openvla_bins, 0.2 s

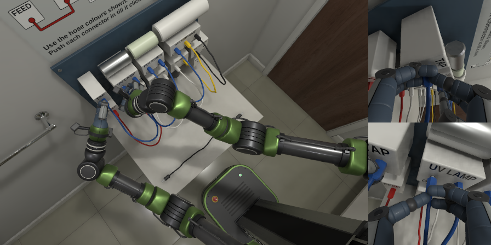R -206 -109 727, -46 -42 78, 58 -81 -10, 0, tips 0 -8 131, 12 5 131, -12 8 132. L -285 -78 713, 0 -92 40, 45 -36 -82, 0, tips 0 7 126, 12 2 125, -12 -16 131. Base. Camera 991, 2 -29 -96

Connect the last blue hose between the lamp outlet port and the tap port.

126 126 128 128 128 128 0 128 129 128 128 130 128 128 131 128 128 128 128 128 128 128 0 128 128 128 128 128 128 128 128 128 128 128 128
